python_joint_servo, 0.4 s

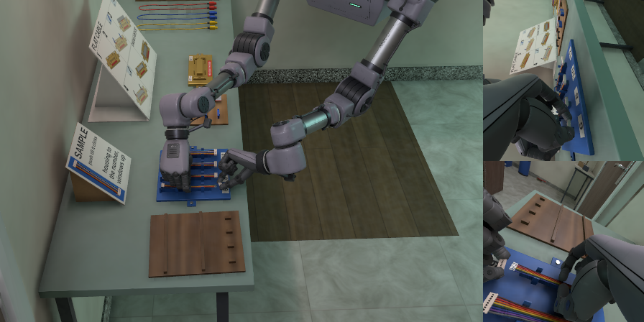R joints 46 -13 46 14 -61 -26, 686 -62 18, -7 12 -99, 85 53 1, 0, tips 15 36 109, 22 54 110, 5 45 64, -12 43 57, -28 40 52. L joints 29 -10 72 52 -78 -125, 620 4 30, 62 -41 -67, 41 90 -16, 1, tips 15 -35 124, 21 -58 125, 5 -45 63, -12 -43 56, -28 -40 51. Torso joints 437. Base. Camera 1608 856 1146, -61 -49 -62, -63 78 1
right.servo_j([0.802, -0.220, 0.803, 0.244, -1.072, -0.448])
right.gripper.move(0.000)
right.move_thumb(0.015, 0.036, 0.109)
right.move_index(0.022, 0.054, 0.110)
right.move_middle(0.005, 0.045, 0.064)
right.move_ring(-0.012, 0.043, 0.057)
right.move_little(-0.028, 0.040, 0.052)
left.servo_j([0.508, -0.170, 1.254, 0.899, -1.365, -2.184])
left.gripper.move(0.001)
left.move_thumb(0.015, -0.035, 0.124)
left.move_index(0.021, -0.058, 0.125)
left.move_middle(0.005, -0.045, 0.063)
left.move_ring(-0.012, -0.043, 0.056)
left.move_little(-0.028, -0.040, 0.051)
torso.move(0.437)
base.move(0.000, 0.000, 0.000)

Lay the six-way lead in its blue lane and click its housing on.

right.servo_j([0.800, -0.221, 0.803, 0.243, -1.071, -0.447])
right.move_thumb(0.016, 0.040, 0.107)
right.move_index(0.021, 0.049, 0.107)
right.move_ring(-0.012, 0.043, 0.058)
right.move_little(-0.027, 0.040, 0.052)
left.servo_j([0.518, -0.159, 1.226, 0.944, -1.343, -2.171])
left.gripper.move(0.000)
left.move_thumb(0.018, -0.048, 0.120)
left.move_index(0.020, -0.045, 0.121)
